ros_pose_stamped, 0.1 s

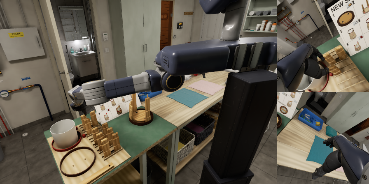R 499 -197 1233, 0 -1 -100, 95 30 0, 96, tips 15 -12 123, 21 106 124, 4 106 125, -13 107 122, -28 104 102. L 431 655 1082, 7 -13 -99, -89 -46 0, 14, tips 15 -26 124, 15 -68 125, 6 -43 74, -10 -40 66, -22 -39 59. Base. Camera -479 456 1645, 88 -17 -45, -21 -98 -4
right_pose: {position: {x: 0.4989, y: -0.1969, z: 1.2333}, orientation: {x: 0.592, y: 0.806, z: -0.002, w: 0.003}}
right_gripper: {position: 0.0960}
right_thumb: {thumb_x: 0.0150, thumb_y: -0.0120, thumb_z: 0.1231}
right_index: {index_x: 0.0211, index_y: 0.1057, index_z: 0.1242}
right_middle: {middle_x: 0.0040, middle_y: 0.1063, middle_z: 0.1253}
right_ring: {ring_x: -0.0125, ring_y: 0.1067, ring_z: 0.1216}
right_little: {little_x: -0.0281, little_y: 0.1044, little_z: 0.1022}
left_pose: {position: {x: 0.4310, y: 0.6554, z: 1.0823}, orientation: {x: 0.852, y: -0.518, z: 0.064, w: 0.038}}
left_gripper: {position: 0.0143}
left_thumb: {thumb_x: 0.0150, thumb_y: -0.0263, thumb_z: 0.1245}
left_index: {index_x: 0.0155, index_y: -0.0678, index_z: 0.1251}
left_middle: {middle_x: 0.0065, middle_y: -0.0433, middle_z: 0.0738}
left_ring: {ring_x: -0.0098, ring_y: -0.0400, ring_z: 0.0658}
left_little: {little_x: -0.0215, little_y: -0.0387, little_z: 0.0592}
base: {forward: 0.0000, left: 0.0000, turn_left: 0.000}

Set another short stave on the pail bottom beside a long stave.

right_pose: {position: {x: 0.5008, y: -0.2002, z: 1.2319}, orientation: {x: 0.592, y: 0.806, z: -0.002, w: 0.001}}
left_pose: {position: {x: 0.4328, y: 0.6523, z: 1.0835}, orientation: {x: 0.852, y: -0.518, z: 0.063, w: 0.038}}
left_gripper: {position: 0.0137}
left_thumb: {thumb_x: 0.0150, thumb_y: -0.0264, thumb_z: 0.1245}
left_index: {index_x: 0.0154, index_y: -0.0676, index_z: 0.1250}
left_middle: {middle_x: 0.0065, middle_y: -0.0430, middle_z: 0.0736}
left_ring: {ring_x: -0.0099, ring_y: -0.0399, ring_z: 0.0658}
left_little: {little_x: -0.0212, little_y: -0.0387, little_z: 0.0592}
base: {forward: 0.0002, left: -0.0008, turn_left: -0.001}
